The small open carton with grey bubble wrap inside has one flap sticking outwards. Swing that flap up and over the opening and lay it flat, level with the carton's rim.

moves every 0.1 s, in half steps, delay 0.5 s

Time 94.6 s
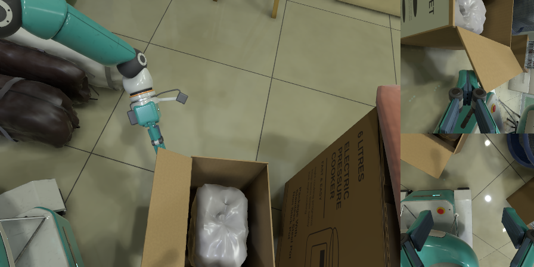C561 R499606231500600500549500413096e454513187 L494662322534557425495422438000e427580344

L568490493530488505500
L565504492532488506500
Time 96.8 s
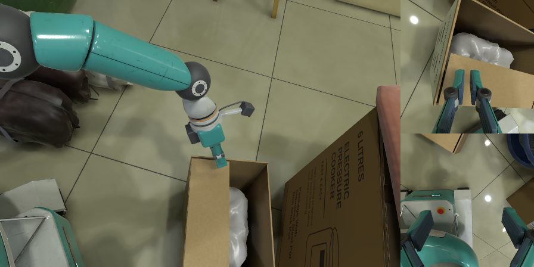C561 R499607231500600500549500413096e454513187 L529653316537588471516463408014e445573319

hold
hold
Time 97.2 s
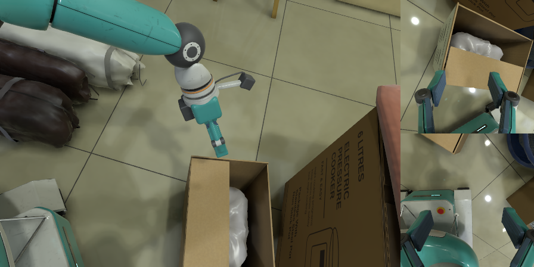C561 R499606231500600500549500413096e454513187 L525636319537588471515463408070e439558321

hold
hold
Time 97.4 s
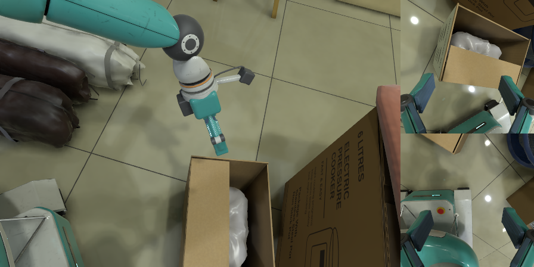C561 R499606231500600500549500413096e454513187 L524634320537588470515463408096e437556321

hold
hold
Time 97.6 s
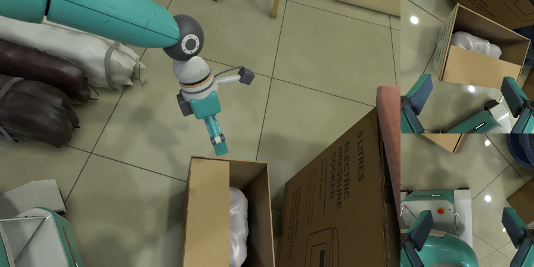C561 R499606231500600500549500413096e454513187 L524634320537588470515463409096e437556321

hold
hold
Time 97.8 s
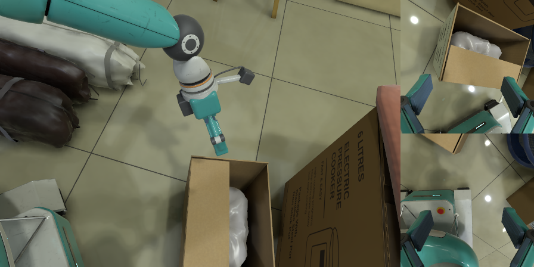C561 R499606231500600500549500413096e454513187 L524634320537588470515463409096e437556321

hold
hold
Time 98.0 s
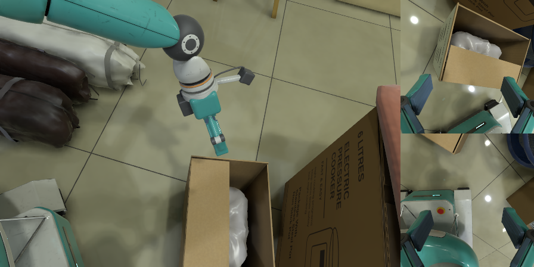C561 R499606231500600500549500413096e454513187 L524634320537588470515463409096e437556321

hold
hold
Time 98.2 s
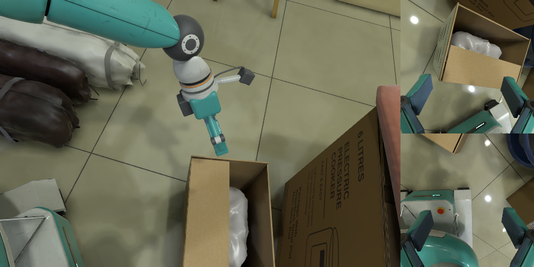C561 R499606231500600500549500413096e454513187 L524634320537588470515463409096e438556321

hold
hold
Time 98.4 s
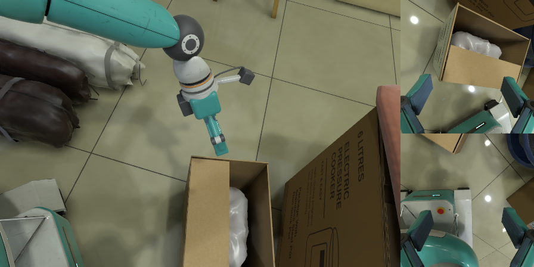C561 R499606231500600500549500413096e454513187 L524634320537588470515463409096e438556321

hold
hold
